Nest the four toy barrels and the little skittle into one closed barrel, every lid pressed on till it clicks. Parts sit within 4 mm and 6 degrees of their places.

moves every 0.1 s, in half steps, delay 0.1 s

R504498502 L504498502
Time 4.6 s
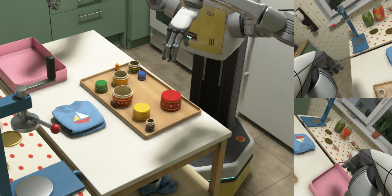C535 R423702712500600500445500416104t509490633i525612635m507613635r489613631e464661817 L530697607500600500555500584104t509510633i525388635m506387635r489387631e627679615

hold
Lr499511501
Lr499545493
Li501500500r500563468
Lr501552444
Lr502523451
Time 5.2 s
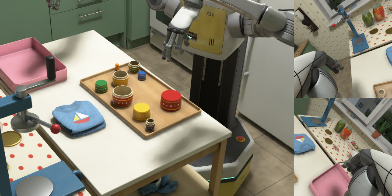C535 R423702712501600500445500416104t509490633i525612635m507613635r489613631e464661817 L530697607500600500555500584104t509510633i526388635m506387635r489456587e627679615

hold
Lr500499492
Lt500498501i500501500
L498506510500502500500t501494501i500504501m500504500
L488516525500504500500t501491501i500507501m500507500
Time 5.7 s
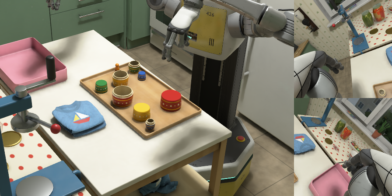C535 R423702712500600500445500416104t509490633i525612635m507613635r489613631e464661817 L530697608500600500555500583103t509508634i526389635m506388635r489456572e626679615

L476528546500506500500t502490500i500510500m500510500
L464540567500510500500i500510500m500510500
L459548578500512500500i500509499m500511500
L457552581500514500500t500498499i500509500m500511500
L456552583502514501500t501495500i500510500m500511500
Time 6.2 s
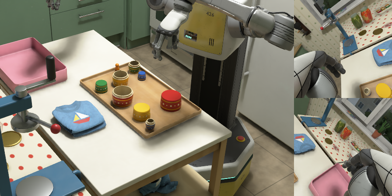C535 R423702712500600500445500416104t509490633i525612635m507613635r489613631e464661817 L519710627501600499564500577074t511497634i526407635m506407635r489456572e617682614

L456552583502512501500t501491500i500511500m500510500
L457550581502512501500t502490500i500511500m500510500
L457550581502514501500t502489500i500506500m500510500e436514505
L457552581499514502500t502489500i500505500m500505500
L457552581499512502500t501494500i500501500m500501500
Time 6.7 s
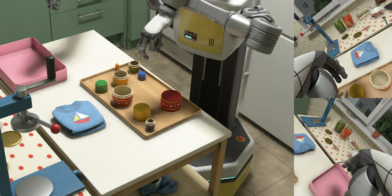C535 R423702712500600500445500416104t509490633i525612635m507613635r489613631e464661817 L506724649500600499572500569044t513481634i526420636m506421635r489456572e599686615

L456550583502512501500t500492499i499507499m500505499r500500499
L456550583502514501500t500501500i500502500m500502500r500501500
L457552581502514501500t500498500i500501500
L459552582500514500500t500494500i500502500m500503500
L459552582500512500500t501481496i499509498m500508497r500500497
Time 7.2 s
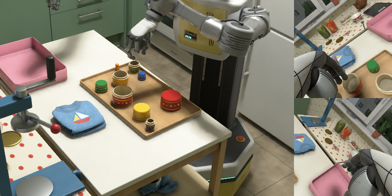C535 R423702712500600500445500416104t509490633i525612635m507613635r489613631e464661817 L495737669501600500580499561037t514477634i525423635m506423635r489457572e578692620

L457550581501512503500t500499500i500499500m500499500r500499500
L457550581501514503500t499506501e429528537
L457552581502514501500e432526541
L458550580502512501500
L459548578499512502500
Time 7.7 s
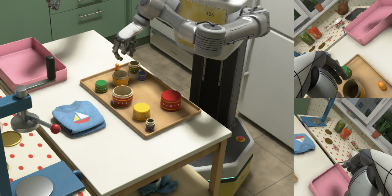C535 R423702712500600500445500416104t509490633i525612635m507613635r489613631e464661817 L482753693501600500587499550038t514476634i525422635m506423635r489456571e558699632

L464542567499512502500
L473532552501508503500
L485516531501504503500
L497504512
hold
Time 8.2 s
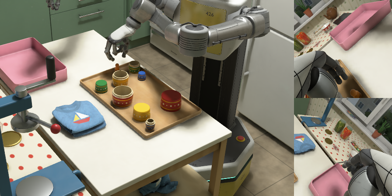C535 R423702712500600500445500416104t509490633i525612635m507613635r489613631e464661817 L477759703500600500589500545038t514476634i525422635m506423635r489456571e549704640

L503498499
hold
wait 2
L504496500
hold
hold
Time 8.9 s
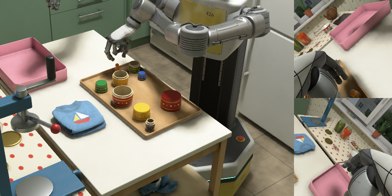C535 R423702712501600500445500416104t509490633i525612635m507613635r489613631e464661817 L477758703500600500589500545038t514476634i525422635m506423635r489456571e549704639

L502500501t500499500
L502510501t501496500i500503500m500503500
L504520502t501492500i500507500m500507500
L504528502t502490500i500510500m500510500
L504530502t502489500i500511500m500511500
L504528502t500499500i500502500m501500500
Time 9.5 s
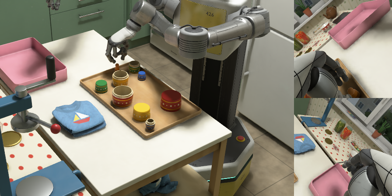C535 R423702712501600500445500416104t509490633i525612635m507613635r489613631e464661817 L477764703500600500589500545017t516466634i525432635m506433635r489456571e549708639

L504524502t501491497i499504498m500504498r500500499
L502516501t500501500i500502500m500502500r500501500
L503508499501500498500t500499501m500504501
L503502499t499501500i500498500m500499500
Lt501484494i499505497m500505496r500499498
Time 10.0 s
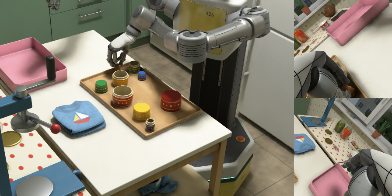C535 R423702712501600500445500416104t509490633i525612635m507613635r489613631e464661817 L477768703501600500589499545012t516464634i525435635m507436636r489457571e548711639

Lt503471487i498512495m499511493r500500497
Lt503470485i498515494m499514493r500500497
Lt503471486i498516494m499514494r500500497
Lt502475489m500512495r500500497
Lt501483493i497513496m500508497r500500497
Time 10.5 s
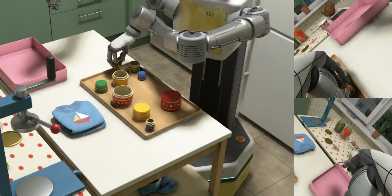C535 R423702712501600500445500416104t509490633i525612635m507613635r489613631e464661817 L477768703501600500589499545005t517458632i527434635m506438633r489456567e548711639

L502496501t501483493m501506497r500499497
L502478501t501483493m500506497r500499497
L503456499t501483493r500499497e502470501
L507432490t501483493r500499497e512454493
L513418477t501481493i497515495m500508498e524452482
